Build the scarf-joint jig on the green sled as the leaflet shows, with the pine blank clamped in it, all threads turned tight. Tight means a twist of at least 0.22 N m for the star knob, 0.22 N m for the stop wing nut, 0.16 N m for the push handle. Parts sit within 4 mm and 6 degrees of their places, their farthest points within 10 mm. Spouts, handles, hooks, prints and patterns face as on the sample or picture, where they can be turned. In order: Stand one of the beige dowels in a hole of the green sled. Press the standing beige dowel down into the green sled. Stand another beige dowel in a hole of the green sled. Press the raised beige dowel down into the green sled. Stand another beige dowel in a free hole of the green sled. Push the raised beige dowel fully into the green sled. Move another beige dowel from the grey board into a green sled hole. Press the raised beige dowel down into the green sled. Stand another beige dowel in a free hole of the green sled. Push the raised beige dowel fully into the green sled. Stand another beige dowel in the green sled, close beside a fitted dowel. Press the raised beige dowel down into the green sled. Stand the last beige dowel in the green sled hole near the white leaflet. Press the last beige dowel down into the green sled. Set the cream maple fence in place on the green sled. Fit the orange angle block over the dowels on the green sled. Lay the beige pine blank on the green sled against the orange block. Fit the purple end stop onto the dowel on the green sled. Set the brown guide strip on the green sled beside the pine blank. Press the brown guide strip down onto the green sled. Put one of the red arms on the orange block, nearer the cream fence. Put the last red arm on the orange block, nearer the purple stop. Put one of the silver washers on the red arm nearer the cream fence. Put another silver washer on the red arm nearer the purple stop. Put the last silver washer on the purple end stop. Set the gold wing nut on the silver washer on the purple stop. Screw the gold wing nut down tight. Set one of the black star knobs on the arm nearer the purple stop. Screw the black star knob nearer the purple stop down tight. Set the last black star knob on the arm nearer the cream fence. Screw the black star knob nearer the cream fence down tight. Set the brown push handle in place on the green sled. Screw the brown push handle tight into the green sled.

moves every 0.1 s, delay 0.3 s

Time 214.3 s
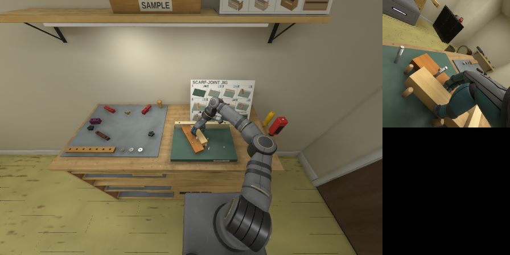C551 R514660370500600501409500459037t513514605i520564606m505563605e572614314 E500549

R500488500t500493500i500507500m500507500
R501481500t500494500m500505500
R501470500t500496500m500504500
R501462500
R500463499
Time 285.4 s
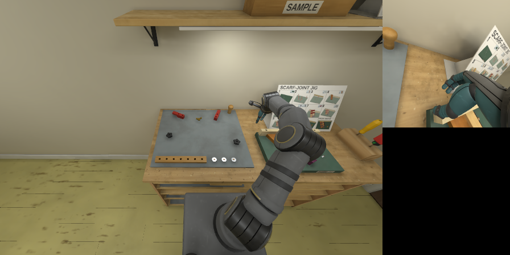C551 R608646385489599490571515568039t512514605i520565605m505565605e576578296 E500549

hold
hold
R501500500
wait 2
B500503500
B501511500
B502523500
B503536500
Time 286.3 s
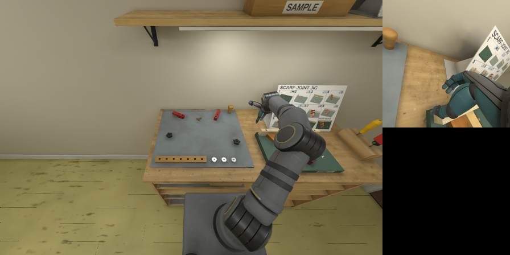C551 R608646385489599490571515569039t512514605i520565605m505565605e576578296 E500549

B503547500
B504556500
B504563500
B505568500
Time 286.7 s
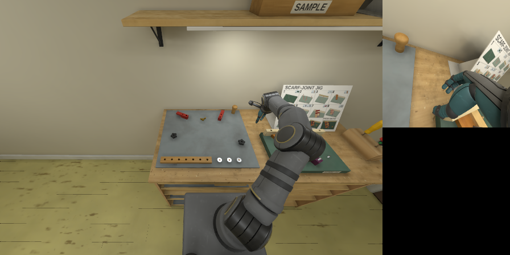C551 R607646385489599490571515569039t512514605i520565605m505565605e578578296 E500549

B505570500
B505569500
B505566500
B505561500
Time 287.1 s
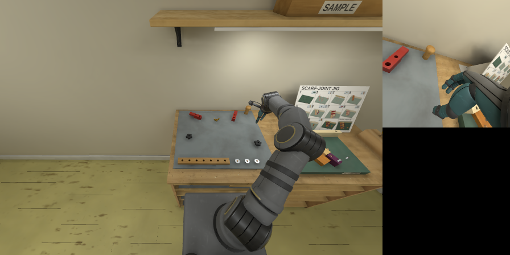C551 R608646385489599490571515569039t512514605i520565605m505565605e579578296 E500549

B504554500
B503544500
B502532500
B502519500
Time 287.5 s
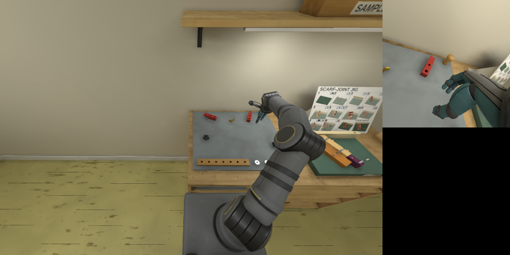C551 R608646385489599490571515569039t512514605i520565605m505565605e579578296 E500549

hold
hold
hold
hold
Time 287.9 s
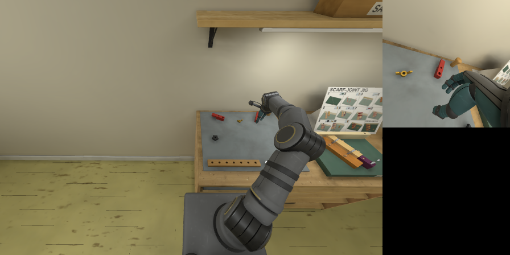C551 R608646385489599490571515569039t512514605i520565605m505565605e577578296 E500549

hold
R492500504
R483500510500499500500
R467500519501496499500
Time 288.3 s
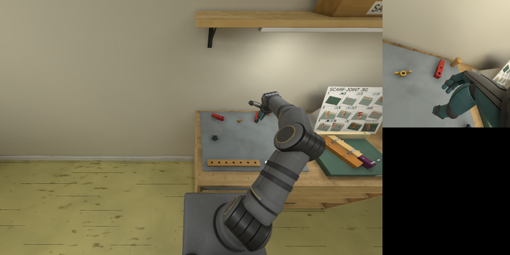C551 R608646385489599490571515569039t512514605i520565605m505565605e576578296 E500549

R454499526503493497500
R444499531504489497500
R439499533504488496500
R438500534504487496500
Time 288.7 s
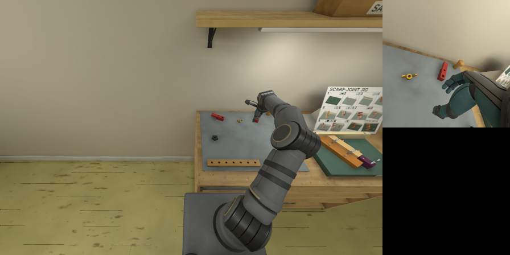C551 R602646388490599490570514570039t512514605i520565605m505565605e574578297 E500549

R438500535505487496500
R438500535505487497500
R438501534505487497500e478515519
R439507533505488498500
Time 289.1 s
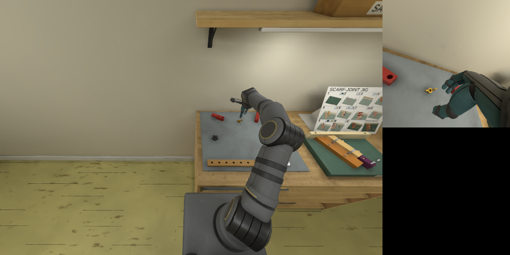C551 R583646399495600493561508579039t512514605i520565605m505565605e567579303 E500549

R442515531505490498500
R453528526503493499500
R466537519502496499500
R481536511
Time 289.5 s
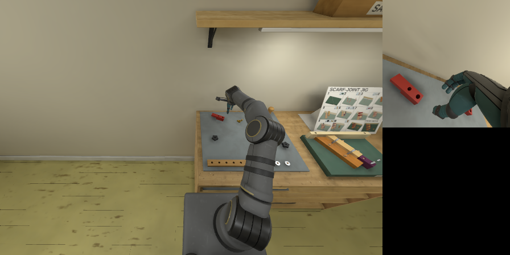C551 R564647410499600498550502587039t512514605i520565605m505565605e560583309 E500549

R491528505
R497516502
R500508501
R501504500
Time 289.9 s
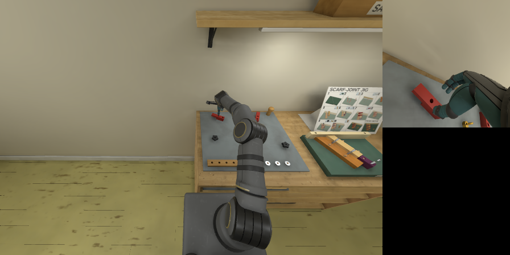C551 R554658416500600500545500589039t512514605i520565605m505565605e554592315 E500549

hold
hold
hold
hold
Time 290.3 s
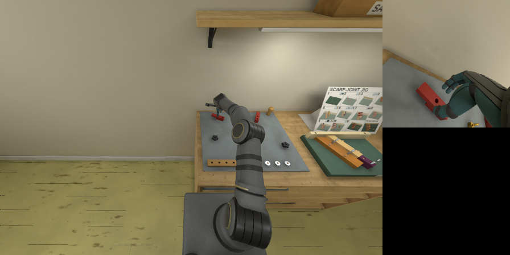C551 R553661416500600500545500589039t512514605i520565605m505565605e553594316 E500549

hold
R501502499500501500500t500503500i500499500m500499500
R502505499t501507499i500497500m500497499
R502510499500501501500t500503500m500497500
R502514499t500504500i500498500m500498500
R501515499t500507498i500496499m500496499
R501514500t500499500i500498500m500499500
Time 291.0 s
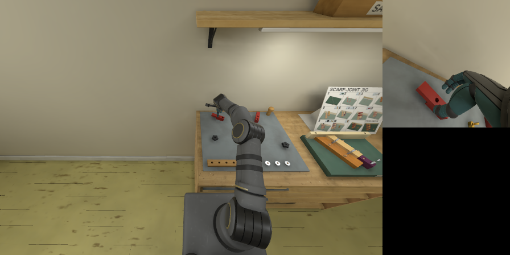C551 R553662416500600500546500589036t512516605i520564605m505564605e553594316 E500549

R500510500t500498500i500499500
R500506500
hold
hold
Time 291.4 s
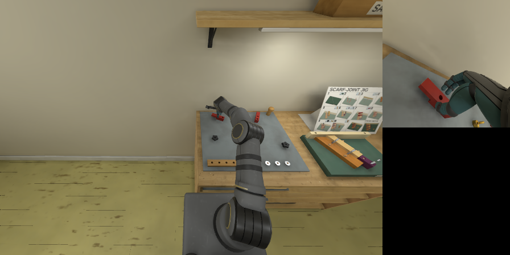C551 R553666416499600500546500589026t513522604i520561605m505561605e553596317 E500549

hold
Rt500503500i500497500m500497500
Rt500505500i500495500m500495500
hold
Rt500504500i500495500m500495500
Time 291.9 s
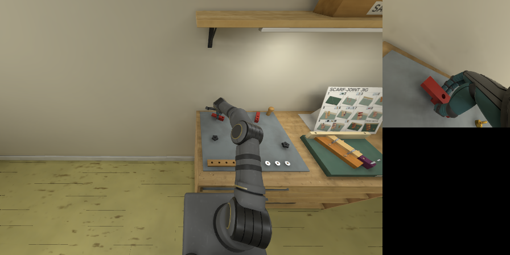C551 R553668416499600500546500589031t513518604i520561605m505561605e553596317 E500549

Rt500502500i500495500m500495500
Rt500501500i500499500m500499500
Rt501506498i499498499m500499499
Rt501512497i499496499m500497498
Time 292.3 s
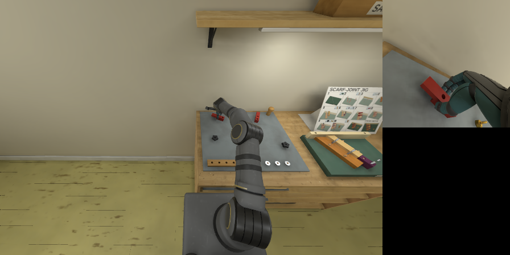C551 R553668416499600500546500589022t513522605i520556605m505557605e553596317 E500549

R501499500t501515496i499494498m500494498
R501491500t501513497m500494498
R501479500i499492498m500493498
R500460500
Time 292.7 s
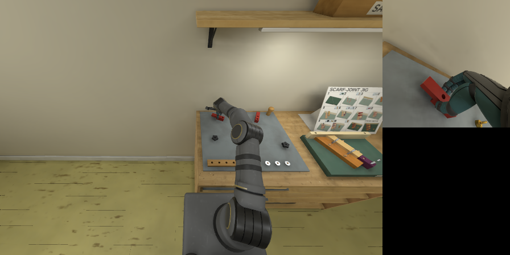C551 R553668416499600500546500589020t513523604i520556606m505556605e553596317 E500549

R501444498500501500500t501513496
R506435494500502500500i499493498e505473487
R512434488500505500500e507470484
R520445482500511500500e507470482
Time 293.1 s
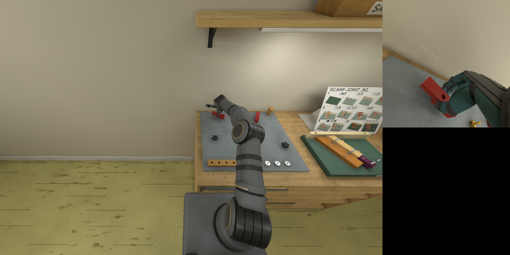C551 R553661416499600500546500589019t513523604i520555605m505555605e553594316 E500549

R524459477500517500500e504472483
R525474476499522500500e501478486
R525485476499524500500
R524492478499525500500
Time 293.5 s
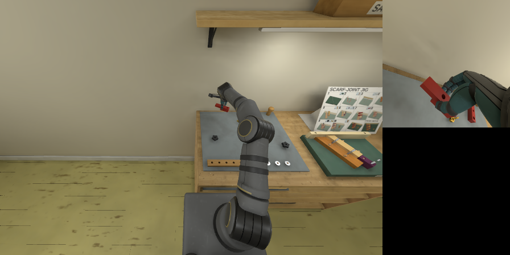C551 R557641413499600501552500585019t513523604i520555605m506555605e554585312 E500549

R523497478500526500500
R523499478500526500500
R523499478500526499500
R524499478500525499500
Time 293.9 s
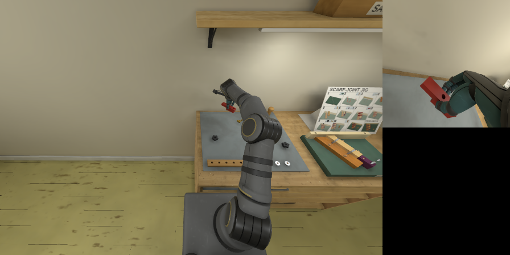C551 R565636405499600500572500569019t513523604i520555605m506555605e555579307 E500549

R523500479500525499500
R523500479500525500500
R523500479499525500500
R523499478499525500500
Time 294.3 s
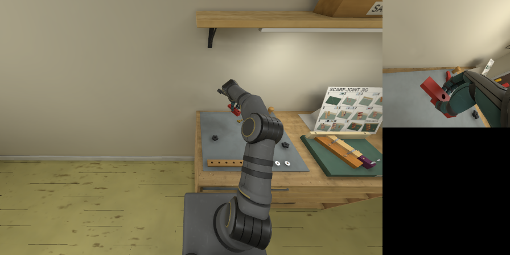C551 R572636398500600501589500546019t513523604i520555605m506555605e554576306 E500549

R523499478499525500500
R523499478500525500500
R523500478500526500500
R523500479500526500500
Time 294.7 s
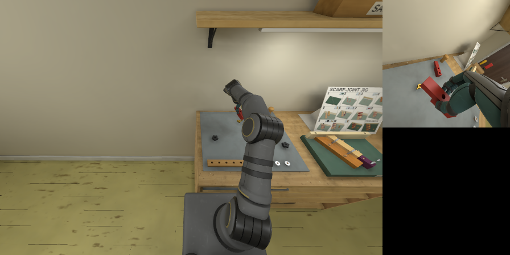C551 R579636391500600500598500521019t513523604i520555605m506555605e554576306 E500549

R523500479500526500500
R523499479500525500500
R523499478500525500500e510507502
R523500478499525500500
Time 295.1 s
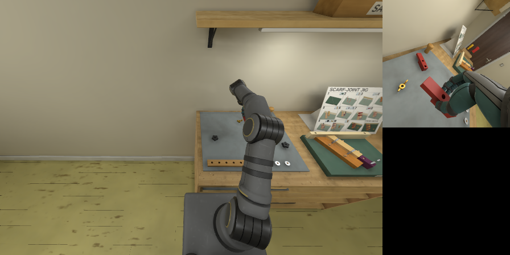C551 R586636385500600501600500492019t513523604i520555605m506555605e555577306 E500549

R523500478499525500500
R523500479499525500500
R523500478500525500500
R523499479500525500500
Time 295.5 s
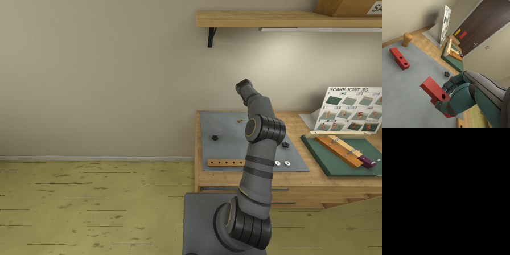C551 R593636378500600501594500466019t513523604i520555605m506555605e557579307 E500549

R523500478500525500500
R523500478500525500500
R523500478500525500500
R524500478500525500500
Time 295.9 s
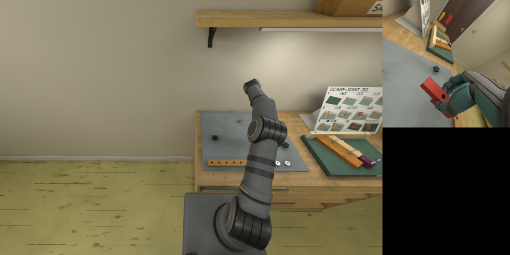C551 R601636371500600500581500441019t513523604i520555605m506555605e560581308 E500549

R525499477499525500500
R528500474499523500500
R530499472499521500500
R527500474500515500500
